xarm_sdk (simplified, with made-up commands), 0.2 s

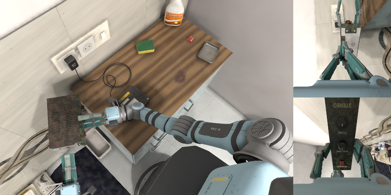R 570 -5 139, 64 76 8, 4 7 -100, 65. L 503 138 174, 77 -64 -1, 5 8 -100, 0. Camera 247 53 952, 20 -34 -92, -80 -59 4
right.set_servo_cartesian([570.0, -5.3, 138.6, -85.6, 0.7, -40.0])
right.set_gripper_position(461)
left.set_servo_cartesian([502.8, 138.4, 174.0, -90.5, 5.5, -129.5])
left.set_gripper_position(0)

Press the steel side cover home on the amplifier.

right.set_servo_cartesian([567.4, -5.1, 142.7, -84.2, 0.3, -40.0])
right.set_gripper_position(394)
left.set_servo_cartesian([493.6, 144.8, 175.0, -90.2, 5.5, -129.5])
